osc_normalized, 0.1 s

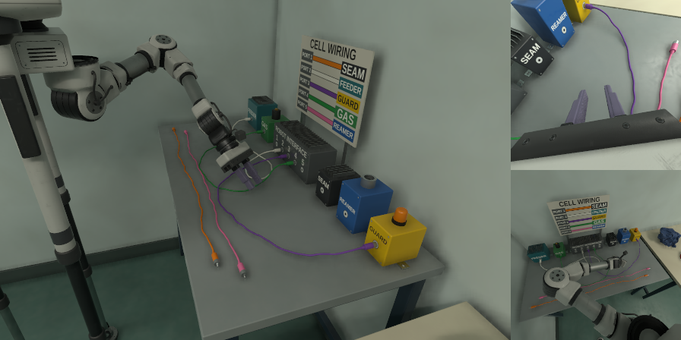R 632 -279 95, 31 -64 -70, -90 -44 0, 32. Base. Camera 190 -971 583, 48 74 -48, 85 -53 3

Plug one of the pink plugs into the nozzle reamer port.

[-0.094, -0.100, -0.005, 0.002, -0.002, -0.116, 0.43, 0.000, 0.000, 0.000]
